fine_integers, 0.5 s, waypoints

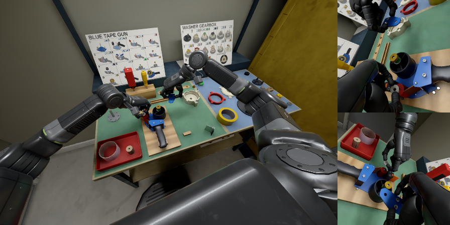R 463 -209 156, 0 1 -100, 32 95 1, 18, tips 17 23 106, 17 69 108, 6 45 64, -10 42 58, -22 41 52. L 463 -50 96, -1 0 -100, -50 87 1, 6, tips 18 -32 107, 18 -61 108, 7 -45 64, -10 -42 57, -22 -41 52. Base. Head -22 51. Camera 68 -31 577, 58 -24 -78, -38 -93 0
46259,-20948,15574,5044,30977,113,1833,1718,2336,10623,1727,6877,10799,616,4463,6443,-964,4181,5802,-2166,4129,5214,46295,-4978,9574,8123,-30235,-123,624,1807,-3164,10678,1847,-6077,10774,655,-4499,6417,-1039,-4206,5729,-2159,-4107,5211,0,0,0,-3875,8846

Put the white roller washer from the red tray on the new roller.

46245,-20886,15598,5045,30977,127,1426,1758,2486,10529,1796,6421,10650,618,4468,6439,-976,4123,5870,-2138,4132,5202,47289,-5671,8097,8220,-30279,-47,0,1838,-3529,10519,1899,-5726,10624,655,-4402,6498,-1058,-4229,5702,-2076,-4021,5266,3,-89,-4,-3809,8828
